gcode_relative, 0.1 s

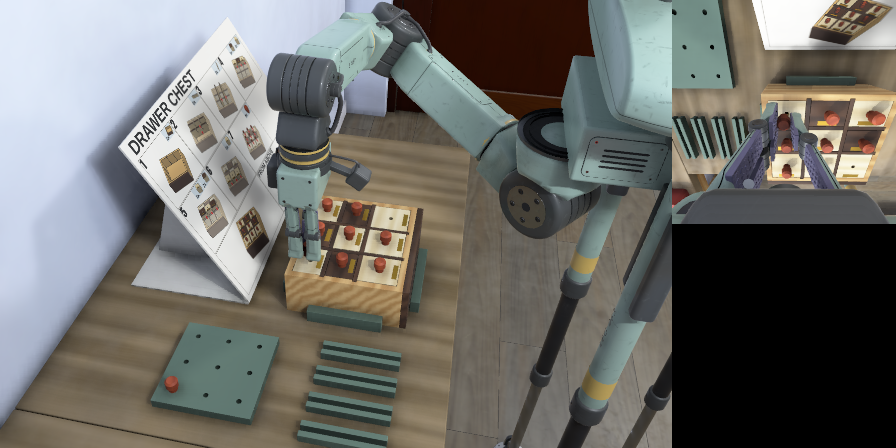R 560 158 114, 1 1 -100, 0 -100 -1, 15. Base. Camera 383 802 720, 16 -74 -65, -98 -21 0

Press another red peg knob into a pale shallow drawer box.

G91 G1 X-0.3 Y-0.5 Z-0.2 A0.0 B0.0 C0.0 S8.1
